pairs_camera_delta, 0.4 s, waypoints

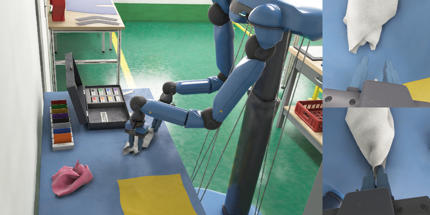R -35 111 1954, -35 92 17, -83 -39 40, 8. L -117 177 1749, -8 86 50, 92 26 -29, 32. Base. Camera 1102, 8 -86 -50

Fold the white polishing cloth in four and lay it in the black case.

R: position x=+0 y=+0 z=+0 grip=-2 | L: position x=-2 y=+9 z=+29 rotation rx=+0.1 ry=+0.0 rz=+0.0 grip=-3 | base forward=+0 left=+0 turn_left=+0.0
